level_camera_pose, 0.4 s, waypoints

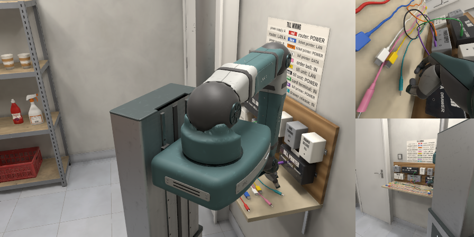R 380 750 981, 51 86 -3, 5 0 100, 9, tips 18 30 106, 18 65 108, 6 43 74. Base. Camera 1664, -1 41 91, 100 3 0
R595687495551586497505500600009t500500500i500500500m500500500 B500500500

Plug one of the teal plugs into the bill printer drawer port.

R595689493525597496538494592010i499500499
